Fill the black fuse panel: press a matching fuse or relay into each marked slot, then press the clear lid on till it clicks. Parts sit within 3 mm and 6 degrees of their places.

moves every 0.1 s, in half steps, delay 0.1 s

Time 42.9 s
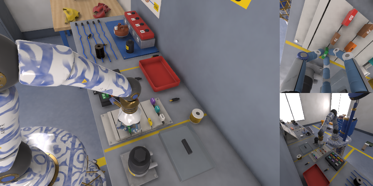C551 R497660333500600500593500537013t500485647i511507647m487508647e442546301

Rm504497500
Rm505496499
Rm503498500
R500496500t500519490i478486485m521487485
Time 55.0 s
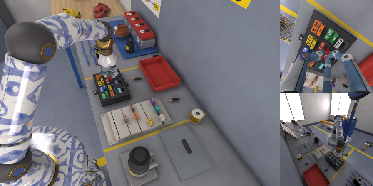C551 R468652402500600500593499537003t500490645i505507643m496508643e442558331

R498510500
R498510500
R500510500
R502512500
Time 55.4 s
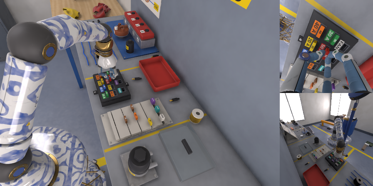C551 R468654402500600500593499537003t500490645i505508643m496508643e442559331

R500512498
R498514498
R500516500
R500518500t500539465
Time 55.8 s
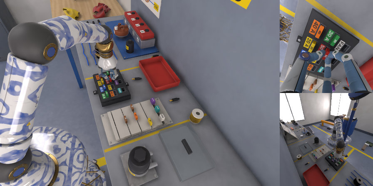C551 R468656402501600501593499537003t500490645i505508643m496508643e442559332

R498520498
R498524498
R500526500m538472448
R500530500t500539465
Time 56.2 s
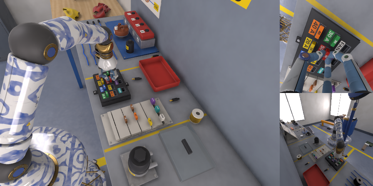C551 R468657402501600501593499537003t500490644i505508643m496508643e443559332

R498534500
R500534500
R500502502
Rt500538466
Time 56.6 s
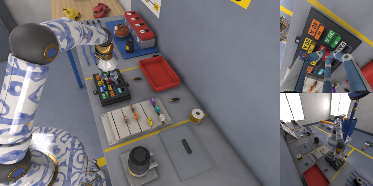C551 R468657402501600501593499537003t500490644i505508643m496508643e443559332

R500502502500500500500
hold
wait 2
R498502500t500526482i472480473m528480473
Rt500505498i494496497m506496497
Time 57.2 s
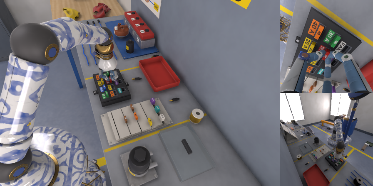C551 R468657402501600501593499537003t500490644i505508643m496508643e443559332

Rt500499500i501500500m500500501
R500502500t500499500i501500500m499500500
Rt500499499i501500499m499500499
Rt500498499i501500499m499500499
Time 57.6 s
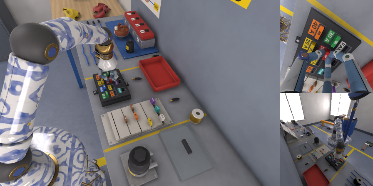C551 R468657402501600501593499537009t500487645i508510645m494510644e443559332

Rt500493500i506502500m493502500
Rt500490502i510501502m491502502
Rt500493502i510501502m489501502
R500498500t500494502i506500502m493500502
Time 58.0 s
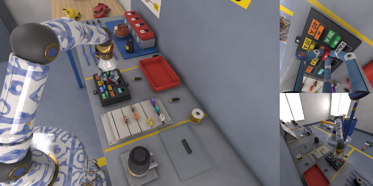C551 R468657402501600501593499537021t500481645i514511645m487511645e443559332

R500486500i503500501
R501470496t500496502m498500501
R515460482t500500501
R531460464t500502500
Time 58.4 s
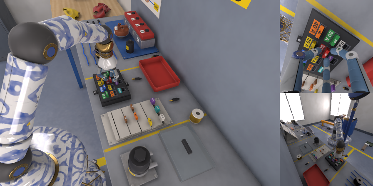C551 R468653401501600501593499537029t500476647i519511646m482511646e442557330

R550474442
R565490422
R572498415498500502500
R572500415
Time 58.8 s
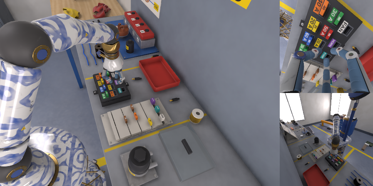C551 R480649388501600501593499537028t500478647i519511646m481511647e444553320

R570500415
R570500415
R573500413
R572500415
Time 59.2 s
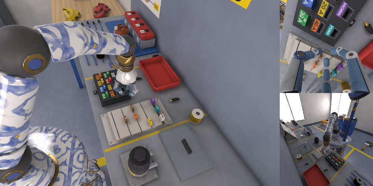C551 R496649369500600501593500537028t500478647i519511646m481511647e448551312

R572500415498502500500
R570502417
R565506422
R556508433
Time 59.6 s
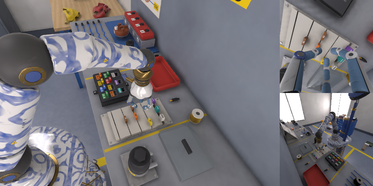C551 R511649351500600500593500537028t500478647i519511646m481511647e453552306

R541516451
R526520469
R514514484
hold
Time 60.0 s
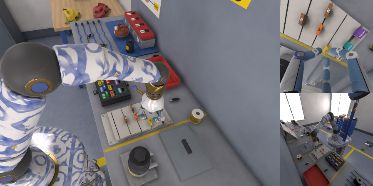C551 R519652342500600500593500536028t500478647i519511646m481511647e457553305

hold
hold
R500514502500498502500
R501528504
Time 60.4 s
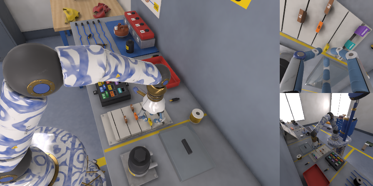C551 R520653342500600500593500537028t500478647i519511646m481511647e457554305

R501532504
R500526502t500503500i498499500m502498500
R498518500t500505500i496498500m504497500
R500508500t500505500m504497500
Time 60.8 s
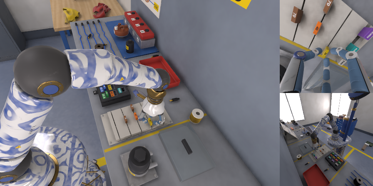C551 R520659342499600500593501537025t500480647i518510646m482510647e460556306

R500502500t500505500i496498500m505497500
Rt500505500i496498500m505497500
Rt500505500i496498500m505497500
Rt500501500i496497500m500500499
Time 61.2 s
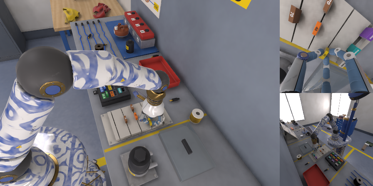C551 R520660342499600500593501537015t500485647i513508647m487508647e460556306

Rt500518490i480487486m521487485
Rt500533475i463478464m538477462
Rt500543460i460474445m542474444
Rt500541463i462475449m538474448
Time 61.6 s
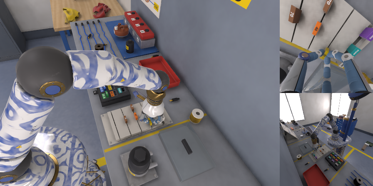C551 R520660342499600500593501537003t500488646i505507643m495507643e460556306

R500496500m538474448
R500480500
R498460502
R488444511
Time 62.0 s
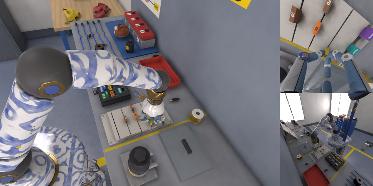C551 R520657342499600500593501537003t500489645i505507643m495507643e458555305

R474438525
R455450546
R441470562500500498500
R432488571
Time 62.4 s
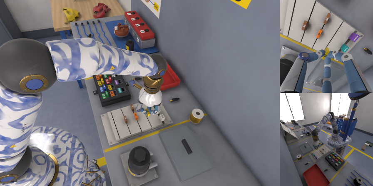C551 R513646350500600500593500537003t500489645i505507643m495507643e451551306

R429496573
R429498575
R429500575
R429500575
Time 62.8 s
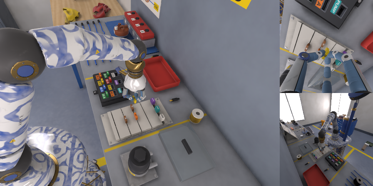C551 R497645365501600500593499537003t500489645i505507643m495507643e445550312

R429500573
R429500573502502498500
R431502573
R441510562
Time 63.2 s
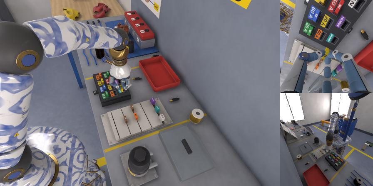C551 R482645381501600500593499537003t500489645i505507643m495507643e442551318

R453520548
R472526530
R486528516
R495518505
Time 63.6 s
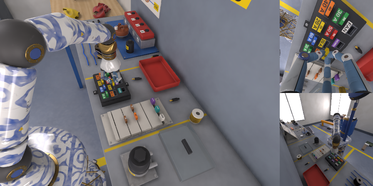C551 R473650391501600500593499536003t500489645i505507643m495507643e441553323

hold
hold
hold
R500500500500498500500
R500504500
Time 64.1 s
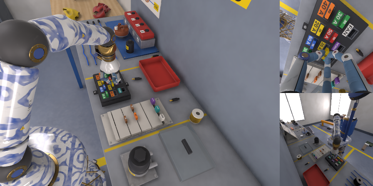C551 R472651391501600501593499537003t500489645i505507643m495507643e442553324

R500508500500498500500
R500510500
R500510500
R500512500
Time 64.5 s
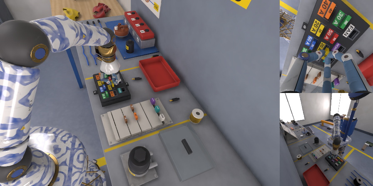C551 R472653391501600500593499538003t500489645i505507643m495507643e442554324

R500512500
R500510500
R500512498t500539465
R500516498
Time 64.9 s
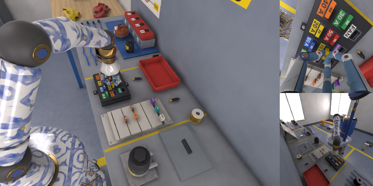C551 R472655391501600501593499538003t500489644i505507643m496507643e442554325

R500518498
R500518500
R500522500
R500524500m538473449
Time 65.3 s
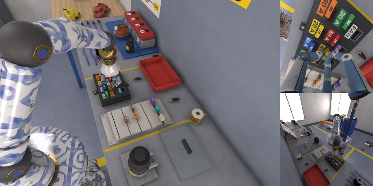C551 R472656391501600501593498538003t500490644i505508643m496508642e443555325

R500528498
R500526498
R500530500t500538466
R502534500
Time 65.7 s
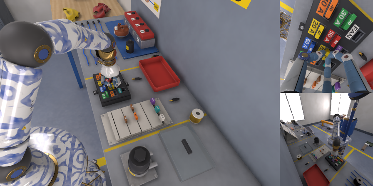C551 R472657391502600501593498538003t500490644i505508643m496508642e443555326

R502500502500500500500
R502500500t500537468
R502502500
Rt500538467
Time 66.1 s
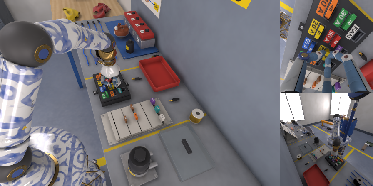C551 R472657391502600501593498537003t500490643i505508643m496508642e443555325

hold
hold
R502502500498498500500t500529479i469478467m531478467
R502500500t500509495i489492493m511492493
Rt500499500i500500501m500500501
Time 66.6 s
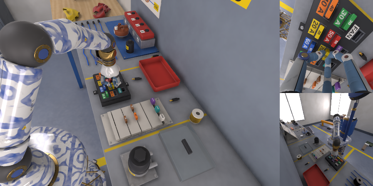C551 R472657391502600501592498538003t500490644i505508643m496508643e443555326

R502502500500500500500t500499500i501500500m500501500
R500502500t500499499i501501499m499501499
Rt500499500i501501499
Rt500495500i505502500m494502500
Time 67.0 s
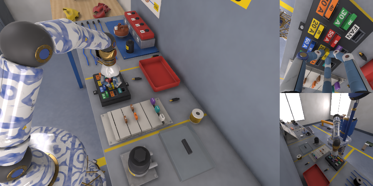C551 R472657391501600500592498538010t500486644i508510644m493510644e443555326

Rt500492502i508502502m491502502
Rt500492502i509501502m490501503
R500498498t500496502
R500486498i504500501m496500501
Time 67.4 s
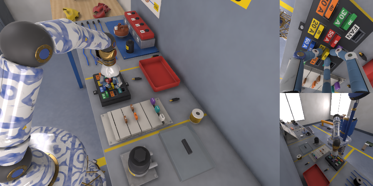C551 R472657391501600500592498538024t500479646i516511646m484511646e443555325

R503472496t500499501m497500501
R512462484
R525460465i501500500
R542472441500502502500
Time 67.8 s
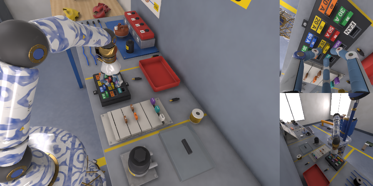C551 R475650387502600501592498538027t500478647i518511646m481511647e442552321

R557488423
R562498414
R563500412
R562500414498500502500
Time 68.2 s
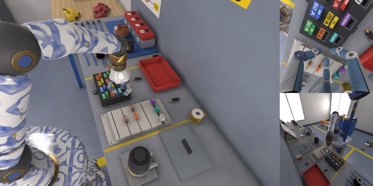C551 R488649370501600501593499538028t500478647i519511646m481511647e443549312

R562502416
R555506423
R548510434498502500500
R535516450
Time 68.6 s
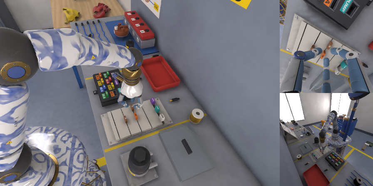C551 R500650353500600500593500537028t500478647i519511646m481511647e446548306

R523520467
R512512484500500500500
hold
hold
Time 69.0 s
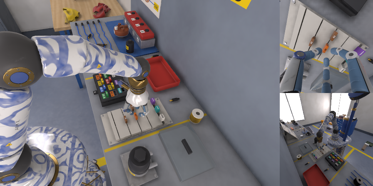C551 R504653349500600500593500537028t500478647i519511646m481511647e448549305

hold
R498516500
R498530500
R500532502498500498500
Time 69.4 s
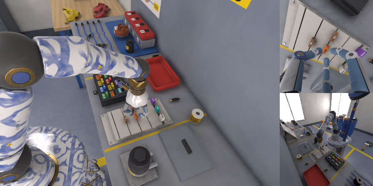C551 R503656349500600500593500537028t500478647i519511646m481511647e449550306

R500526500t500503500i498499500m503498500
R498518500500500500500t500505500i497498500m505497500
R498510500t500505500
R500504500t500505500i496498501m505497500
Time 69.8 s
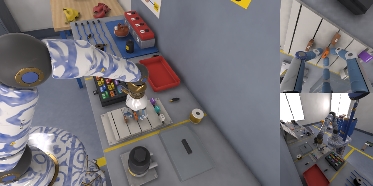C551 R503660349500600499593500537020t500482647i516510646m485509647e451551307

Rt500505500i496498501m505497500
Rt500505500i496497500m505497500
Rt500500499i495497499m500500499
Rt500509496i489493494m512493494
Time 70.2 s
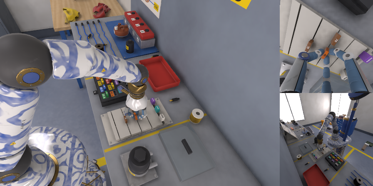C551 R503660349500600500593500537013t500485647i513508647m488508648e451551308

Rt500527483i469482475m532481473
Rt500540468i459475451m543474450
Rt500542462i460474445m540474443
R500496500t500541463i461474446m539473444
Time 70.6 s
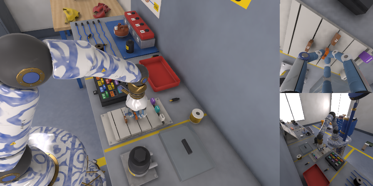C551 R503660349500600500593500537003t500489645i505507643m496507644e451551308

R500482500i461474447
R498464502t500540465
R491446509
R483438520
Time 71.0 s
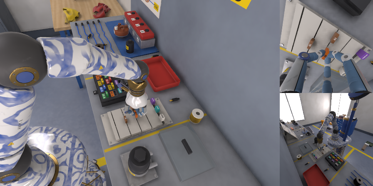C551 R503653350500600500593500537003t500489645i505507643m496507644e448549306

R466448542
R449466560500500500500
R442484571502500498500
R439494572
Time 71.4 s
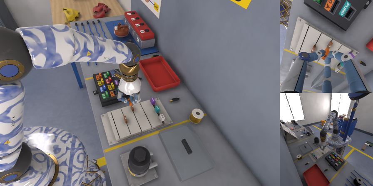C551 R493645361501600500593499537003t500489645i505507643m496507644e442547308

R439500574
R440504570
R449512562
R459520549
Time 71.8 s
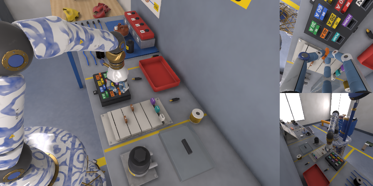C551 R480646376501600500593499537003t500489645i505507643m496507644e440549314

R476526531502498500500
R488526514
R495516503502500500500
hold
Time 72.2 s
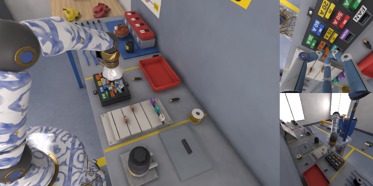C551 R477651380501600501593499537003t500489645i505507643m496507644e441550317

R500500498
hold
hold
R502502500
R502506502
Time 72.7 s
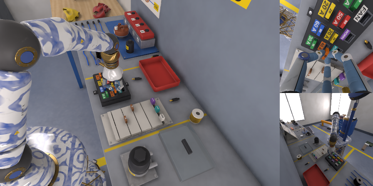C551 R477651380501600501593499537003t500489645i505507643m496507644e441550317

R502508502
R500510500
R500512498
R500512500
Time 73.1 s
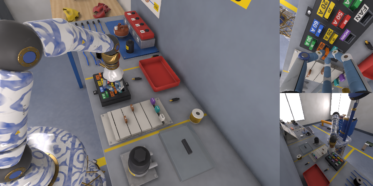C551 R477653381501600501593499537003t500489645i505507643m496507644e442551318

R500510500
R500510500
R500514500
R500516500
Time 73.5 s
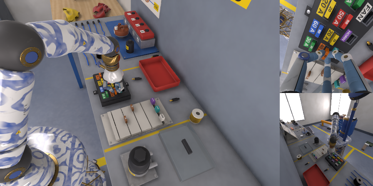C551 R477655381501600501593499537002t500489645i505507643m496507644e442551318

R500518500
R500520500
R500524500m539473445
R500526498
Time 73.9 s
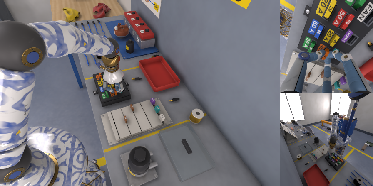C551 R477656381501600501593498537002t500489644i505507643m496507644e443552319

R500530498
R502530500t500539466
R502500500
Ri462473448
